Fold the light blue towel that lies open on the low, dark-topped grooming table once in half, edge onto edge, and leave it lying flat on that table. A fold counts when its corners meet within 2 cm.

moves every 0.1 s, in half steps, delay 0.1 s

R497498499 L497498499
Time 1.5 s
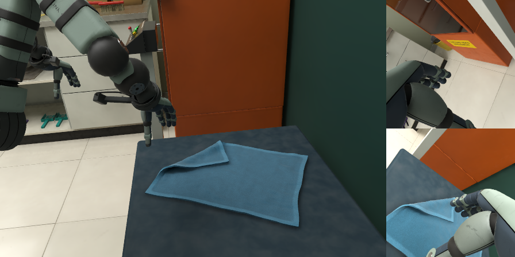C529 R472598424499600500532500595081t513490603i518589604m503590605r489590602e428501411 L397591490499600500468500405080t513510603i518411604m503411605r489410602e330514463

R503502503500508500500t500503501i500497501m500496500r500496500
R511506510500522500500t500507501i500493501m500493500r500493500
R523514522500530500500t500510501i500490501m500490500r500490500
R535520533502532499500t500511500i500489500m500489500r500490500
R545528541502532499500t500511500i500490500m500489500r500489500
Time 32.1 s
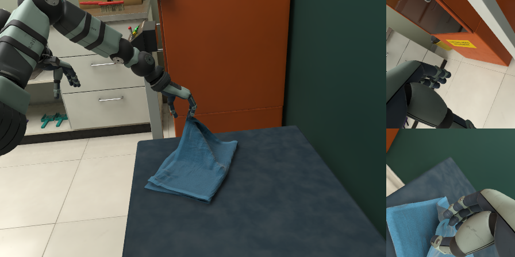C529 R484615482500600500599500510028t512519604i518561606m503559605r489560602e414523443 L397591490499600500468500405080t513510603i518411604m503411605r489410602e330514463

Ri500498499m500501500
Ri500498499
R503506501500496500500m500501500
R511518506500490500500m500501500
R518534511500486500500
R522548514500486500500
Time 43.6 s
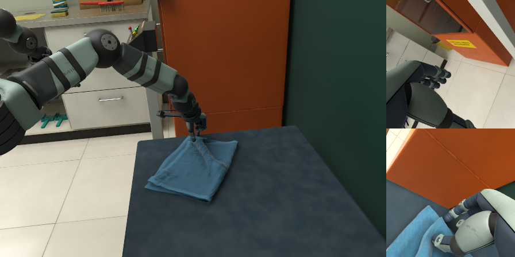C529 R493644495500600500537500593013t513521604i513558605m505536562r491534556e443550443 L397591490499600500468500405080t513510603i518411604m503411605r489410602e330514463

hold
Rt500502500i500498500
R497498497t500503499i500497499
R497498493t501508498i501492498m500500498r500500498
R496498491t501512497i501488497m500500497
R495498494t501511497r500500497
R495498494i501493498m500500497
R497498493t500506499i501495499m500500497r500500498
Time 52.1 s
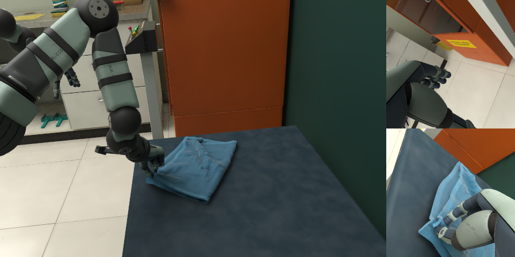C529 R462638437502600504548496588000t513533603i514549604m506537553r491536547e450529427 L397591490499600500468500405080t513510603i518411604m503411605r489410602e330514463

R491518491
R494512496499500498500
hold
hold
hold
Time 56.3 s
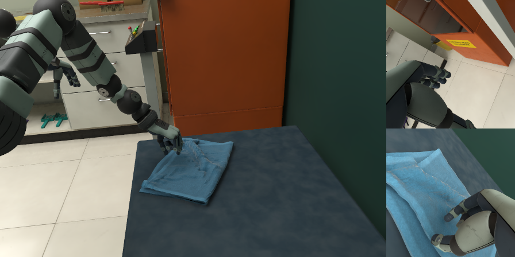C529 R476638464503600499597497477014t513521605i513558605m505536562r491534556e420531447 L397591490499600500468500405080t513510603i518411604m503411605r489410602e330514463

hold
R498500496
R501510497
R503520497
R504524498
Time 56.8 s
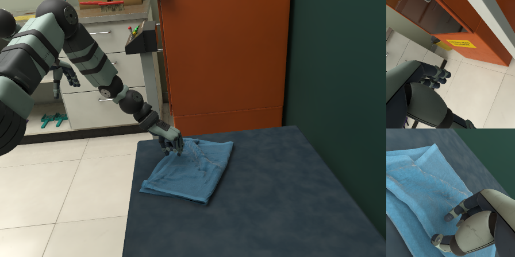C529 R476641463503600499597497477014t513521605i513558605m505536562r491534556e421533448 L397591490499600500468500405080t513510603i518411604m503411605r489410602e330514463

R502522499
R499512498
hold
hold
R497498499
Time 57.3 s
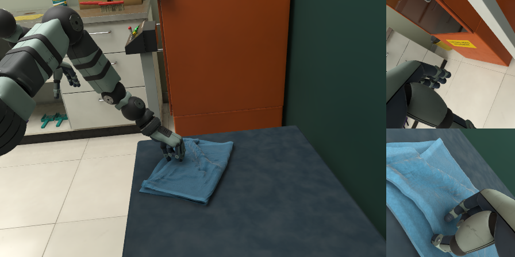C529 R476644463503600499597497477014t513521605i513558605m505536562r491534556e422536449 L397591490499600500468500405080t513510603i518411604m503411605r489410602e330514463

Rt500503500i500499500
R502498499t500502500
R504498498t500507499i500494499r500500499
R505498498t501511497i501490497m500500498r500500497
R505498498t501513496i502488497m500500497
R505498498t501510497
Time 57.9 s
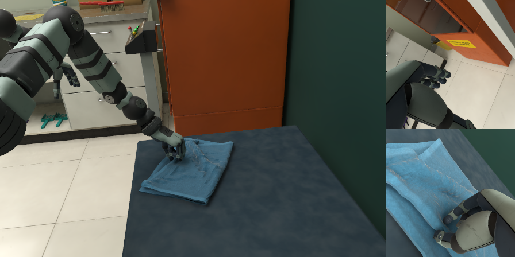C529 R478644463503600499597497477000t514531603i514550603m505536560r492534553e422536448 L397591490499600500468500405080t513510603i518411604m503411605r489410602e330514463

R505498498m500500497r500500498
R505498498i500494498m500500497r500500498
R505498498t500506498r500500498
Rm500500497r500500498
R499496498i501493498r500500498
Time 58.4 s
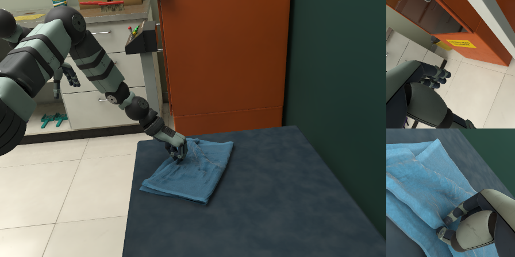C529 R479644463503600499597497477000t513533602i514549603m505536556r492534551e423536448 L397591490499600500468500405080t513510603i518411604m503411605r489410602e330514463

R497484499t500506498m500500498r500501498
R496470500m500501498r500501498
R489466501t500507498i501493498r500501498
R486470502
R489480501m500501499r500501499
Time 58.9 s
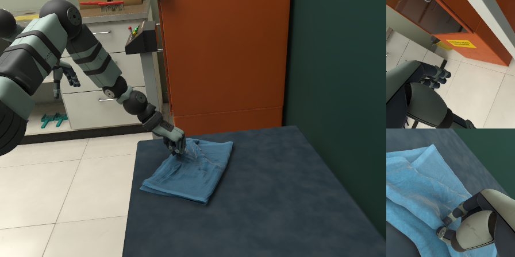C529 R478637463503600499597497477000t513532603i514548604m505537553r491535548e421531446 L397591490499600500468500405080t513510603i518411604m503411605r489410602e330514463

Rt500508498i501492498
Ri501492497
hold
Rt501509497i502491497
R500500500
R502512499
R504520498
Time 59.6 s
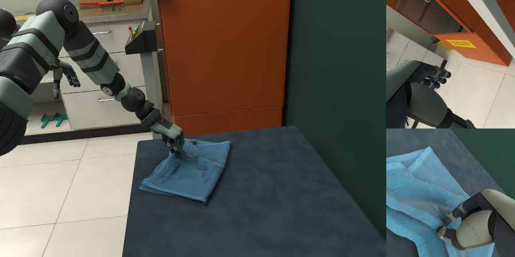C529 R478637463503600499597497477000t514533603i514548605m505538553r491536547e421531446 L397591490499600500468500405080t513510603i518411604m503411605r489410602e330514463

R501514497t500504499i500494498m500499502r500499502
R497502499t499498500i499500500m500497505r500499504
R493496499t499490501i499507501m500500506r500498508
R491496500t499493501i499504501m500500505
R490498502t499491501i499507500m500500503
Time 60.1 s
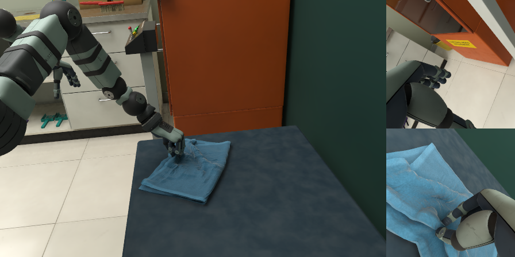C529 R477640463503600499597497477004t513528604i513552605m505536557r492534553e422533447 L397591490499600500468500405080t513510603i518411604m503411605r489410602e330514463

R492498502t500494500i500505500m500500502
Rt500496500i500504500m500500502
R497498499m500500502
hold
Rm500500502
Rt500498500i500501500
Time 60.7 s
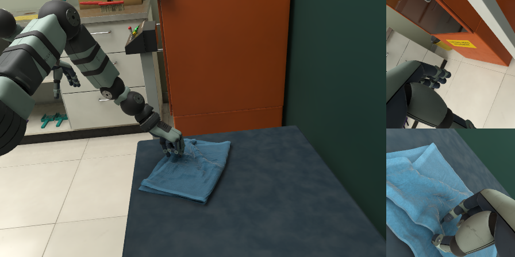C529 R476640463503600499597497477014t512521604i513558606m506536562r492534555e421533447 L397591490499600500468500405080t513510603i518411604m503411605r489410602e330514463

R500494504t500495500i500505500
R502492508t500498500i500501500
R502496510t501496500i500504500
R502504510i500503500
R501508506t500497500
R498506501
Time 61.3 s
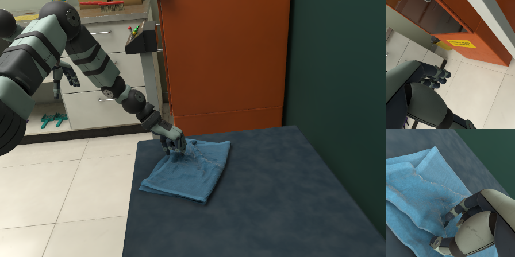C529 R477640466503600499597497477021t513516604i513563606m506536563r492534555e421534448 L397591490499600500468500405080t513510603i518411604m503411605r489410602e330514463

hold
hold
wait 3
R500500500t500501500i500499500
R500502500t500506499i500494499m500500499
R501500497t500502500i500498500m499500500
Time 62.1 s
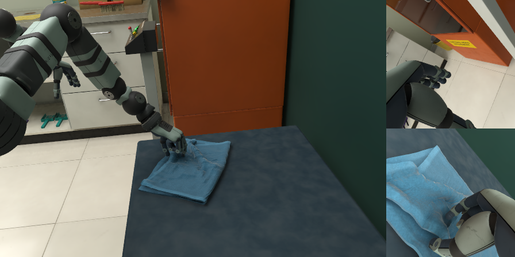C529 R477641466503600499597497477020t513516604i513562605m506536563r492534555e421535448 L397591490499600500468500405080t513510603i518411604m503411605r489410602e330514463

Rt500504500i500496500
R499498498i500497500
Rt501507499i501492498m500500498r500500498
Rt500501500i500498500m501500500r500500501
Rt500501500i500498500r500500501
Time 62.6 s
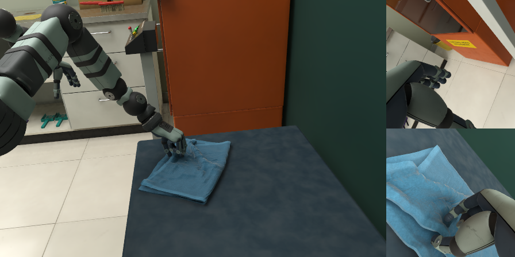C529 R478641466503600499597497477011t513522604i513556604m505536561r492534554e422535448 L397591490499600500468500405080t513510603i518411604m503411605r489410602e330514463

Rt500504499i500496499m500500499r500500499
R499498498t499501500i499499500m500500501r501500500
Rr501500500
Rt500504500i500497500m500501500r500500499
Rt501510498i502490498m500500497r499500497
Rt501511497i502488497
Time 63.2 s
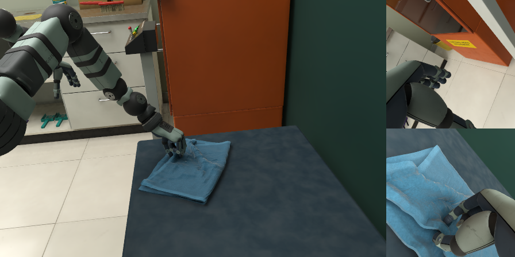C529 R478641466503600499597497477007t513525604i513553605m505537562r492534554e422535448 L397591490499600500468500405080t513510603i518411604m503411605r489410602e330514463

Rt500498501i500502501m500500501r500500502
Rt500500501i500501500m500500502r500500502
Rt500505499i500496499m500500499r500501500
R500498500t501510497i501490497r500500497
Rt501509497m500500497
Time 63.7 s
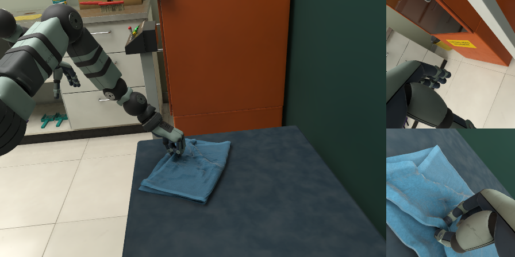C529 R478641466503600499597497477000t513531603i514547604m506536560r491534553e422535448 L397591490499600500468500405080t513510603i518411604m503411605r489410602e330514463

R499498498i501492497m500500497r500500498
Rt500509497r500500498
R499498498m500500497r500500498
R501498497r500500498
Rm500500497r500501498
R497496499r500501498
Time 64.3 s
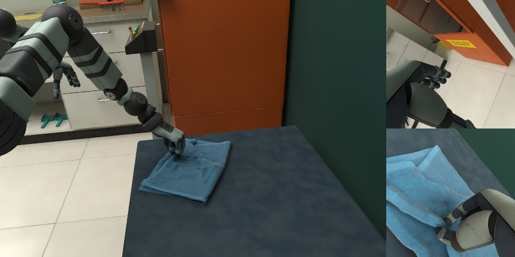C529 R478641466503600499597497477000t513531603i514546604m506536556r492534550e422535448 L397591490499600500468500405080t513510603i518411604m503411605r489410602e330514463

R496490500m500501498
R494484501r500501499
R492482502r500501499
R491484500m500501499
R494488501
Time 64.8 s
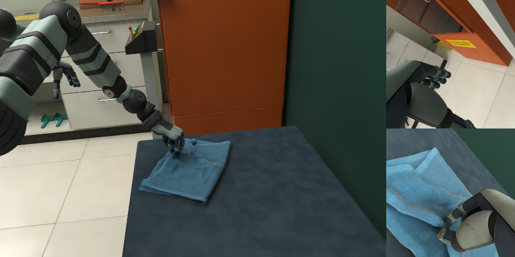C529 R477638466503600499597497477000t513531603i514546604m506537553r492536547e421532447 L397591490499600500468500405080t513510603i518411604m503411605r489410602e330514463

hold
hold
hold
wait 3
R493502499
R489506501
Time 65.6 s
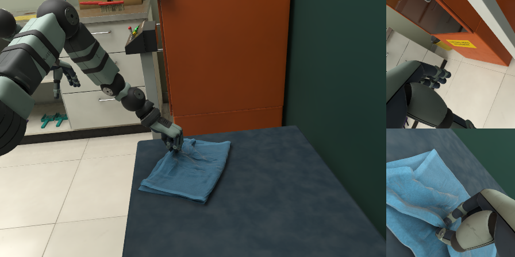C529 R476638466503600499597497477000t513531603i514546604m506538553r492536547e420532447 L397591490499600500468500405080t513510603i518411604m503411605r489410602e330514463

R487510501
R490510502
R492510502
R492510502
R491508500t500505499i500496499m500500502r500500501
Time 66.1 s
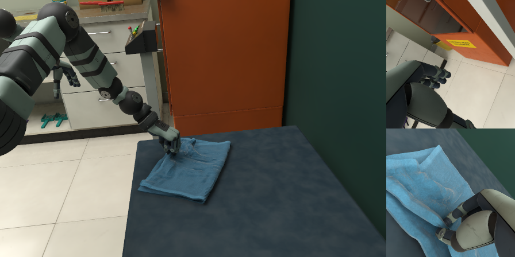C529 R474641467503600499597497477000t513531603i514546604m506538553r492536547e420535448 L397591490499600500468500405080t513510603i518411604m503411605r489410602e330514463

R491504500t500499500i500502500m500499506r500498505
R491502500t500492501i499509501m500497507r500498507
R492500502t499495501i499506501m499499507r500500506
R492500502t500492501i499508501r500500504
R492498502t500496501i500503501m500500502
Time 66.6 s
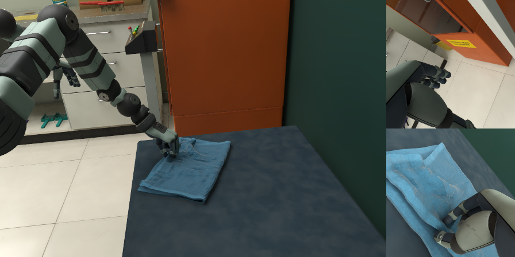C529 R472642467503600499597497477008t513525604i513554605m505536561r492535554e419535449 L397591490499600500468500405080t513510603i518411604m503411605r489410602e330514463

R491496500t500494500i500505500m500500502
R493494499t500493500i500507500m500500501
R496496500
hold
hold
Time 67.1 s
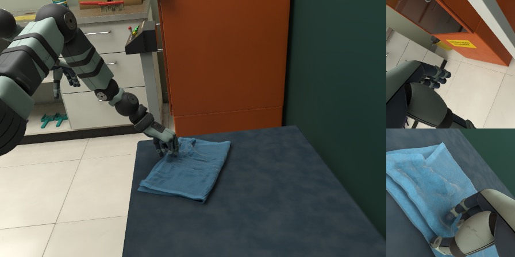C529 R471642467503600499597497477020t513517605i513563605m505536562r492534555e418535449 L397591490499600500468500405080t513510603i518411604m503411605r489410602e330514463

hold
R497482499e488492499
R497464499
R497448499
R499440498
R499446498
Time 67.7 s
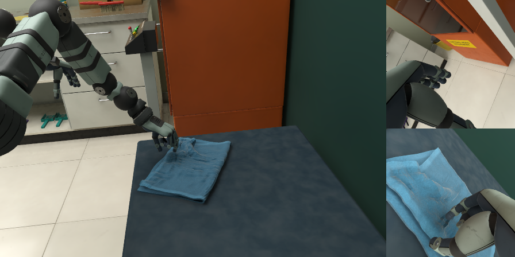C529 R471634468503600499597497477021t513516605i513563605m505536562r492534555e415527446 L397591490499600500468500405080t513510603i518411604m503411605r489410602e330514462

R499458498
R499476498
hold
hold
hold
hold
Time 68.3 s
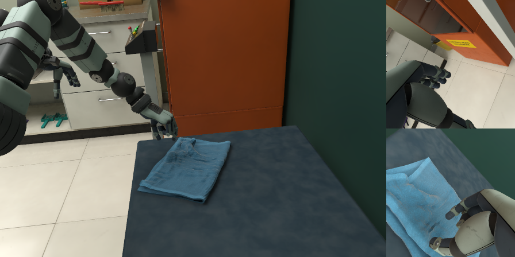C529 R471627467503600499597497477021t513516605i513563605m505536562r492534555e414524443 L397591490499600500468500405080t513510603i518411604m503411605r489410602e330514463

R490500483500506500500t500503500i500499500
R481504463500508500500t500502500i500498500
R472506443503510501500t500506499i500496499
R466508430503510501500t500502500i500499500
R463512424501510502500t500499500
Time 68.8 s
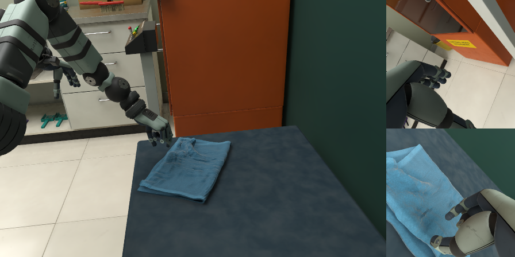C529 R466628456502600500595498470015t513520604i513560605m505536562r492534555e413520441 L397591490499600500468500405080t513510603i518411604m503411605r489410602e330514463

R463516424499508503500t500503500i500496500
R463520424501508502500t500500501i500499500
R466524430501510502500t500501500
R473528446501510502500t500499500i499500500
R482528466499508503500i500499500
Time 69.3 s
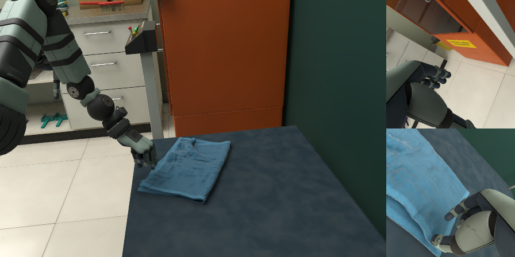C529 R457634438501600500592499462015t513521605i513560605m505536562r492534555e414521441 L397591490499600500468500405080t513510603i518411604m503411605r489410602e330514463

R493518484499506503500
R498506495
hold
hold
R500506500498498496500
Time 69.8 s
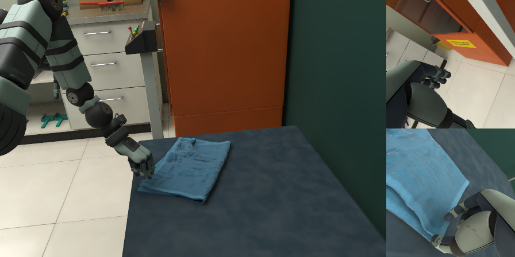C529 R457637436500600500591500459015t513520604i513559605m505536562r492534555e415523442 L397591490499600500468500405080t513510603i518411604m503411605r489410602e330514463

R500514500500496496500
R500520500500494496500
R502522499498494495500
R502520499498496495500
R500516500498496496500
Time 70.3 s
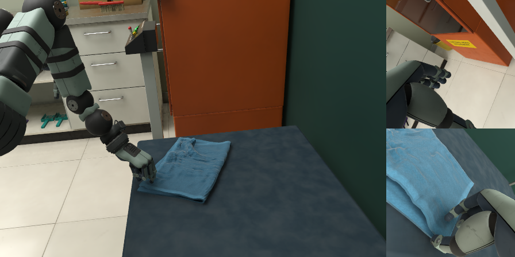C529 R457642436504600498593496463015t513520604i513559605m505536562r492534555e414529447 L397591490499600500468500405080t513510603i518411604m503411605r489410602e330514463

R498510501
hold
hold
R500492500i499500500
R503484503
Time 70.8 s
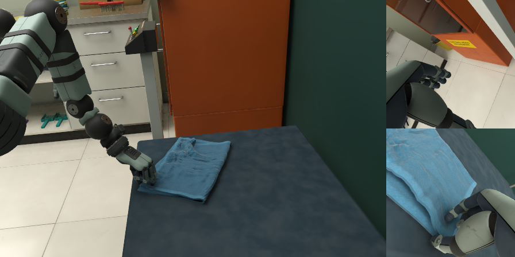C529 R457643436505600498593495465015t513520604i513559605m505536562r492534555e413531448 L397591490499600500468500405080t513510603i518411604m503411605r489410602e330514463

R509482509
R513486514
R515494518
R515502518
R510508513
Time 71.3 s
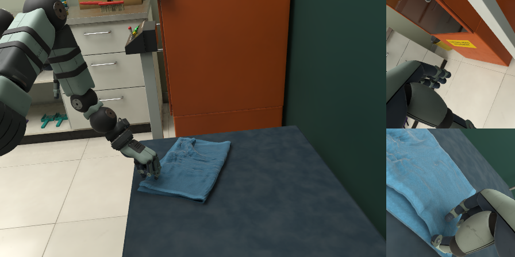C529 R461641440504600498593495465015t513520604i512559605m505536562r492534555e415529447 L397591490499600500468500405080t513510603i518411604m503411605r489410602e330514463

R506510508
R501508502
hold
hold
hold
R502488505
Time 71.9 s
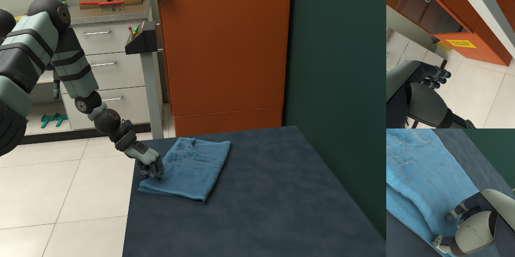C529 R462643441504600498593495465015t513520604i512559605m505536562r492534555e416531447 L397591490499600500468500405080t513510603i518411604m503411605r489410602e330514463

R509478516
R520478528
R528484538
R533494542
R532506540
